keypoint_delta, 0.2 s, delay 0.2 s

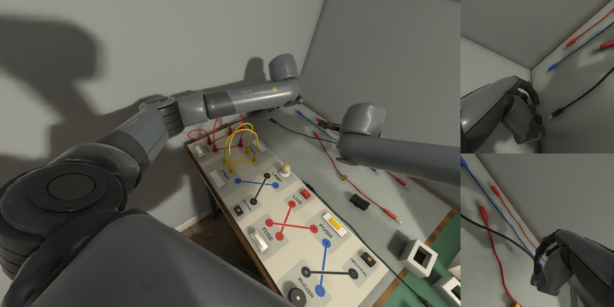R 405 457 335, 21 96 -19, 78 -4 62, 0, tips 17 36 107, 25 58 109, 6 45 63, -14 43 56. L 172 449 572, -27 96 10, -62 -9 -78, 9, tips 17 -28 108, 26 -65 109, 6 -43 75, -13 -40 67. Base. Head 28 52. Camera 1329, 0 79 61, 100 1 0

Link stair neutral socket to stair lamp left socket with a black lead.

R500501499t501505498i500496498m500500500r500500500 L513527470481486550475479544t500500500i500500500m500500500r500500499 B500500500
